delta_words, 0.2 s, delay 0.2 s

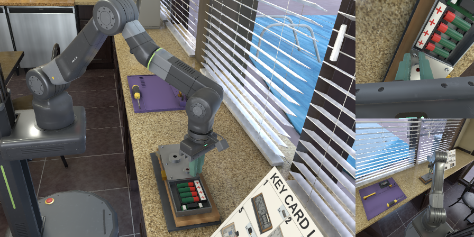R 85 601 712, 0 100 0, -72 0 -70, 14. Base. Camera 1544, 3 51 86, 100 -5 0

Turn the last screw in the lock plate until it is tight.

R down 4 ccw 5 B500500500
